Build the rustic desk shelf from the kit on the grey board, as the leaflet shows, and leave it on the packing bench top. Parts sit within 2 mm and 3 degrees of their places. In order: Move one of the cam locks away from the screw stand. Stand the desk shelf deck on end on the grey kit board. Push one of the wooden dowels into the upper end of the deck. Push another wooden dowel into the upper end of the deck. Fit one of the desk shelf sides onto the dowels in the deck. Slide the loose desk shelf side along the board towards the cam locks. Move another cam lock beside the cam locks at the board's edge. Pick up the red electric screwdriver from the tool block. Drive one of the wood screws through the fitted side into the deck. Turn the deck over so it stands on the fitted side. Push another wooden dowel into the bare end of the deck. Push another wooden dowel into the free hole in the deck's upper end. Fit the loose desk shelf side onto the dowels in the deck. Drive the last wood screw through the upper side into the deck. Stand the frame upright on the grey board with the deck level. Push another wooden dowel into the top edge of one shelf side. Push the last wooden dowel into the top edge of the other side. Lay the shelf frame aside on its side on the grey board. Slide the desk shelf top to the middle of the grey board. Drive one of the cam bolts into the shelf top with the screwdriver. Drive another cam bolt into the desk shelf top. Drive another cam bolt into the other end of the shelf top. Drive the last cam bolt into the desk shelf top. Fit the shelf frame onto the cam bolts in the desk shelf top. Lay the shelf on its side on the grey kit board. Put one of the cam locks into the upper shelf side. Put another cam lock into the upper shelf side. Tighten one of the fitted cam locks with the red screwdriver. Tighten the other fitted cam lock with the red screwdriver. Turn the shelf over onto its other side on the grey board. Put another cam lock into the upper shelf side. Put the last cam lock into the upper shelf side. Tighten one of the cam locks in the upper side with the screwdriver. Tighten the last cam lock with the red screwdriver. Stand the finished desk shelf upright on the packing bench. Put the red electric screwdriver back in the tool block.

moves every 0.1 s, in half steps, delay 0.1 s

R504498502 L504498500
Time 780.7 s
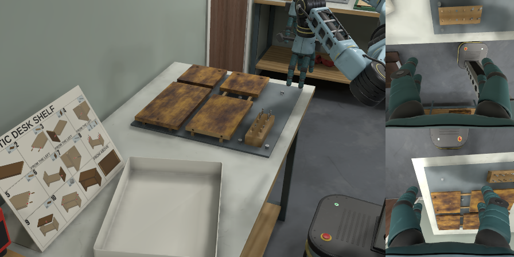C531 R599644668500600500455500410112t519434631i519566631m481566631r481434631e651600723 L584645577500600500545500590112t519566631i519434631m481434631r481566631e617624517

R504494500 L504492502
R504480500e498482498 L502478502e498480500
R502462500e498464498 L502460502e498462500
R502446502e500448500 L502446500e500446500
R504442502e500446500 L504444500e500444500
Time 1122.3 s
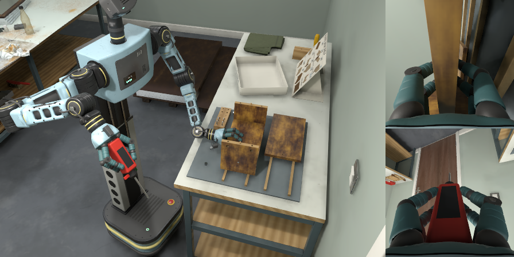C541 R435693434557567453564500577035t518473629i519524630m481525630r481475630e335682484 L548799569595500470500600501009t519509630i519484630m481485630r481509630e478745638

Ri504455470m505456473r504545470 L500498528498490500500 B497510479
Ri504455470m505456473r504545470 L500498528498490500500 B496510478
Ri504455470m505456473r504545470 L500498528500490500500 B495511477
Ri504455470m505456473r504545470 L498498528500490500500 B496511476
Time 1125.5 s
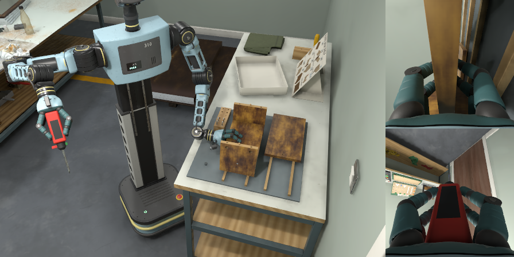C541 R374693469527567431593500537035t518473629i519524630m481525630r481475630e309682560 L547799567595500469500600501009t519509630i519484630m481485630r481509630e503747640

Ri504455470m505456473r504545470 L499498510 B499503493
Ri504455470m505456474r504545470 L499498508500498500500 B499502495
Ri504455470m505456474r504545470 L499498506
Ri504455470m505456473r504545470
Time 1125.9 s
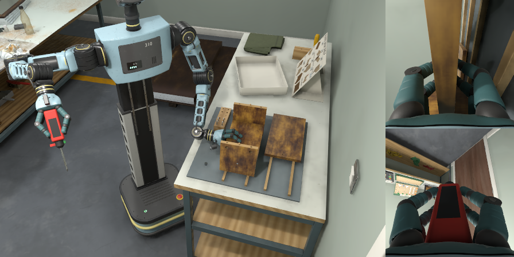C541 R372693471526567431593500536035t518473629i519524630m481525630r481475630e309682562 L547799568595500470500600501009t519509630i519484630m481485630r481509630e504747640

Ri504455470m505456473r504545470
Ri504455470m505456474r504545470
Ri504455470m505456474r504545470
Ri504455470m505456474r504545470 L500498504
Ri504455470m505456473r504545470
Ri504455470m505456473r504545470
Ri504455470m505456474r504545470
Ri504455470m505456474r504545470 Lt501469479i499546462m499546461r499456456
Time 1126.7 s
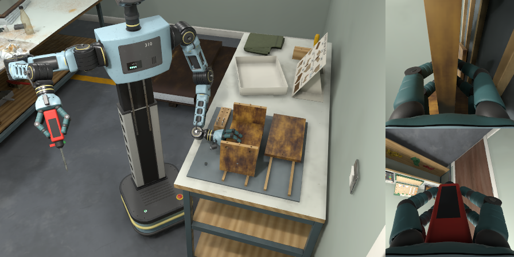C541 R372693471526567431593500536035t518473629i519524630m481525630r481475630e309682562 L547799568595500470500600501009t519509630i519484630m481485630r481509630e504747640

Ri504455470m505456474r504545470
Ri504455470m505456474r504545470
Ri504455470m505456474r504545470
Ri504455470m505456474r504545470
Ri504455470m505456474r504545470
Ri504455470m505456474r504545470
Ri504455470m505456474r504545470e503508494 Le505508506
R500494504i504455470m505456474r504545470e503516490 Le507514511
Ri504455470m505456474r504545470e503524486 Le511520517
Ri504455470m505456474r504545470e505530484 Le512524519
Ri504455470m505456474r504545470e506534482 Le516528521
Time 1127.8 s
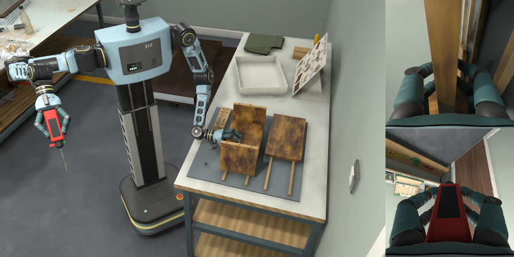C541 R372693471526567431593500536035t518473629i519524630m481525630r481475630e309685561 L547799568595500470500600501009t519509630i519484630m481485630r481509630e505750642

Ri504455470m505456474r504545470e508538481 Le518532524
Ri504455470m505456474r504545470e508540477 L500496502e518534524
Ri504455470m505456474r504545470e510544475 Le518536524
Ri504455470m505456474r504545470e510544473 Le518538522
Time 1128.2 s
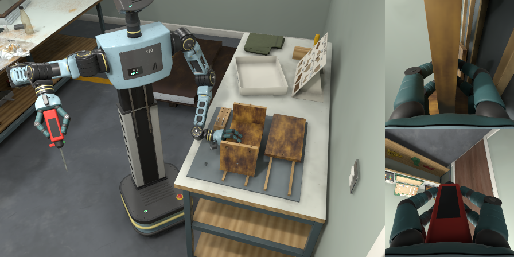C541 R372693471527567431593500536035t518473629i519524630m481525630r481475630e311692557 L547799568595500470500600501009t519509630i519484630m481485630r481509630e508755646

Ri504455470m505456474r504545470e513544471 Le518540522
Ri504455470m505456474r504545470e513544469 Le518540520
Ri504455470m505456474r504545470e515544469 Le516540519
Ri504455470m505456474r504545470e515542469 Le517540517
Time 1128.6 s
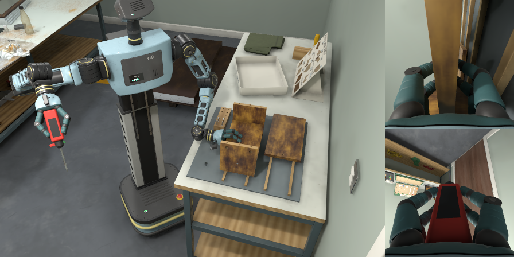C541 R372693471527568431593500536035t518473629i519524630m481525630r481475630e313700553 L547799568595500470500600501009t519509630i519484630m481485630r481509630e511762650

Ri504455470m505456474r504545470e517542467 Le517540515
Ri504455470m505456474r504545470e519542467 L500498504e517540513
Ri504455470m505456474r504545470e519540467 Le517538511
Ri504455470m505456474r504545470e518534471 Le513534509
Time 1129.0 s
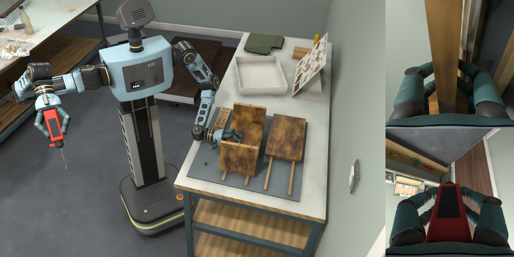C541 R372693471527568431593500536035t518473629i519524630m481525630r481475630e315707547 L547799568595500470500600501009t519509630i519484630m481485630r481509630e514769652

R499498506i504455470m505456474r504545470e516528475 Le511530507
Ri504455470m505456474r504545470e514522481 Le510526505
Ri504455470m505456474r504545470
R500498504i504455470m505456474r504545470e509512489 L500500504e506514503
